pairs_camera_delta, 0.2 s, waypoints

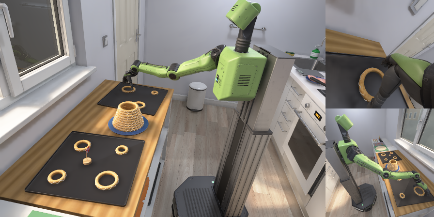R -268 -176 1723, -7 85 52, -59 -46 67, 96, tips 15 -19 119, 21 112 120, 4 113 121, -13 114 117. Base. Camera 758, 7 -87 -49

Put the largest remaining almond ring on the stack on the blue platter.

position x=-1 y=+11 z=+5 rotation rx=+0.1 ry=-0.6 rz=-0.3 thumb thumb_x=+0 thumb_y=+0 thumb_z=+0 index index_x=+0 index_y=+0 index_z=+0 middle middle_x=+0 middle_y=+0 middle_z=+0 ring ring_x=+0 ring_y=-1 ring_z=+1 | base forward=+0 left=+0 turn_left=+0.0
